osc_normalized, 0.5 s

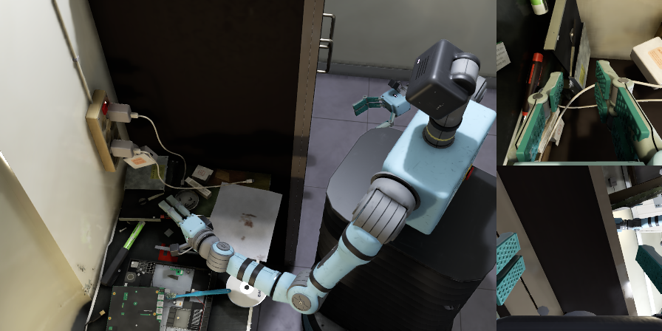R 299 -326 660, 44 88 -19, -82 48 32, 120. L 569 318 757, 94 -26 -24, 23 -6 97, 37. Camera -108 881 2258, 32 -45 -83, -82 -57 -2

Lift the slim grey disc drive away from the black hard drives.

[0.000, 0.000, 0.000, 0.000, 0.000, 0.000, -1.00, 0.200, -0.088, -0.119, 0.035, 0.112, -0.004, 0.39]
